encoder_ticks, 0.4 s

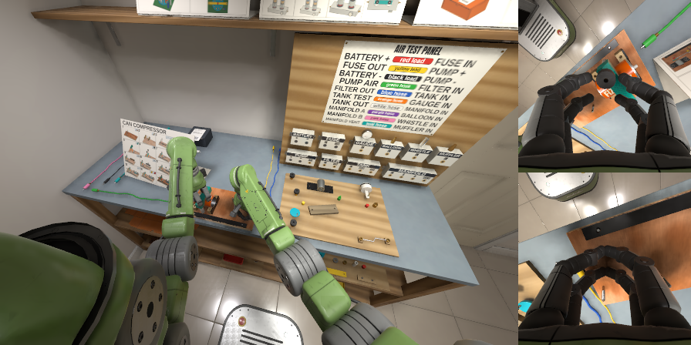R joints -42 22 37 40 138 123 106, 476 159 32, 0 1 -100, 29 96 1, 0, tips 18 -4 145, 18 5 145, -18 5 145, -18 -4 145. L joints 21 -18 87 43 60 -147 -92, 465 346 126, 0 0 -100, 65 76 0, 36, tips 19 27 146, 18 -25 146, -18 -25 146, -18 24 146. Torso joints 754. Base. Camera 106 17 740, 66 15 -74, 23 -97 0
1573,2302,2467,2505,3615,3449,3252,0,18,-4,145,18,5,145,-18,5,145,-18,-4,145,2288,1842,3043,2536,2726,372,1001,36,19,27,146,18,-25,146,-18,-25,146,-18,24,146,754,0,0,2048

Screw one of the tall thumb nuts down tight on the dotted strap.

1572,2305,2444,2504,3627,3421,3269,0,18,22,130,18,-31,120,-18,-30,121,-18,31,121,2309,1879,3029,2501,2708,396,1574,32,19,24,146,18,-24,146,-18,-24,146,-18,24,146,755,0,0,2048
